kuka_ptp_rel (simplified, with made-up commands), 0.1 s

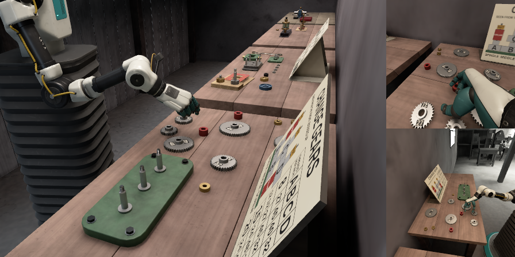R joints 13 4 100 17 -65 32, 550 -187 937, 20 52 -83, 94 -35 1, 33, tips 15 14 124, 15 80 125, 6 43 74, -10 40 66, -22 39 59. Torso joints 438. Base. Camera 659 -1182 1354, -8 90 -44, 100 8 -3

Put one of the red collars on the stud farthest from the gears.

PTP_REL {A1 1.21, A2 0.02, A3 -3.27, A4 -1.07, A5 2.24, A6 1.11}
GRIP(32.9)
